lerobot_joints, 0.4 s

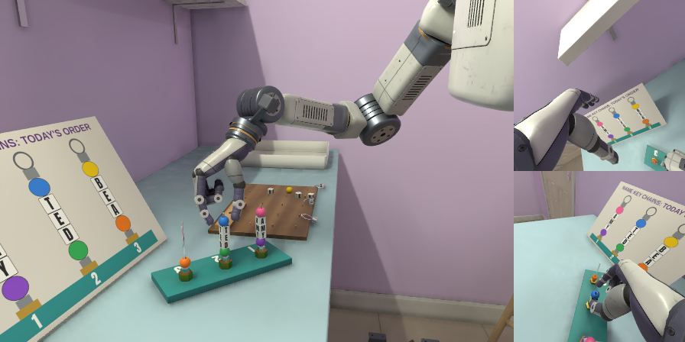R joints 26 33 -43 108 50 -62 23, 478 -52 112, -20 32 -93, 86 50 -1, 17, tips 15 25 124, 15 69 125, 6 43 72, -10 40 64, -21 39 58. L joints 101 10 -71 77 62 -97 61, 625 -19 495, 0 0 -100, -100 0 0, 96, tips 15 12 123, 21 -106 124, 4 -106 125, -13 -107 122, -28 -104 102. Torso joints 790. Camera 281 565 364, 21 -94 -26, -98 -21 -2
{"right_j1.pos": 25.6, "right_j2.pos": 33.3, "right_j3.pos": -43.1, "right_j4.pos": 108.5, "right_j5.pos": 49.7, "right_j6.pos": -61.6, "right_j7.pos": 23.5, "right_grip.pos": 17, "right_thumb_x.pos": 14.9, "right_thumb_y.pos": 24.7, "right_thumb_z.pos": 124.3, "right_index_x.pos": 15.1, "right_index_y.pos": 69.5, "right_index_z.pos": 125.4, "right_middle_x.pos": 6.1, "right_middle_y.pos": 43.2, "right_middle_z.pos": 72.4, "right_ring_x.pos": -9.9, "right_ring_y.pos": 40.2, "right_ring_z.pos": 63.9, "right_little_x.pos": -21.4, "right_little_y.pos": 39.2, "right_little_z.pos": 57.6, "left_j1.pos": 101.4, "left_j2.pos": 10.0, "left_j3.pos": -71.0, "left_j4.pos": 76.6, "left_j5.pos": 62.1, "left_j6.pos": -96.8, "left_j7.pos": 60.7, "left_grip.pos": 100, "left_thumb_x.pos": 15.1, "left_thumb_y.pos": 12.0, "left_thumb_z.pos": 123.1, "left_index_x.pos": 21.1, "left_index_y.pos": -105.7, "left_index_z.pos": 124.2, "left_middle_x.pos": 4.0, "left_middle_y.pos": -106.2, "left_middle_z.pos": 125.3, "left_ring_x.pos": -12.5, "left_ring_y.pos": -106.9, "left_ring_z.pos": 121.5, "left_little_x.pos": -28.1, "left_little_y.pos": -104.4, "left_little_z.pos": 102.2, "t1.pos": 790.4}

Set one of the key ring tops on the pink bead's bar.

{"right_j1.pos": 21.7, "right_j2.pos": 43.6, "right_j3.pos": -39.0, "right_j4.pos": 115.7, "right_j5.pos": 51.1, "right_j6.pos": -61.4, "right_j7.pos": 23.3, "right_grip.pos": 14, "right_thumb_x.pos": 14.9, "right_thumb_y.pos": 27.8, "right_thumb_z.pos": 123.9, "right_index_x.pos": 15.4, "right_index_y.pos": 65.7, "right_index_z.pos": 124.5, "right_middle_x.pos": 6.2, "right_middle_y.pos": 43.2, "right_middle_z.pos": 74.0, "right_ring_x.pos": -10.0, "right_ring_y.pos": 39.9, "right_ring_z.pos": 65.6, "right_little_x.pos": -20.7, "right_little_y.pos": 38.6, "right_little_z.pos": 59.4, "left_j1.pos": 101.5, "left_j2.pos": 10.0, "left_j3.pos": -71.0, "left_j4.pos": 76.6, "left_j5.pos": 62.1, "left_j6.pos": -96.8, "left_j7.pos": 60.7, "left_grip.pos": 100, "left_thumb_x.pos": 15.1, "left_thumb_y.pos": 12.0, "left_thumb_z.pos": 123.1, "left_index_x.pos": 21.1, "left_index_y.pos": -105.7, "left_index_z.pos": 124.2, "left_middle_x.pos": 4.0, "left_middle_y.pos": -106.2, "left_middle_z.pos": 125.3, "left_ring_x.pos": -12.5, "left_ring_y.pos": -106.9, "left_ring_z.pos": 121.5, "left_little_x.pos": -28.1, "left_little_y.pos": -104.4, "left_little_z.pos": 102.2, "t1.pos": 790.4}
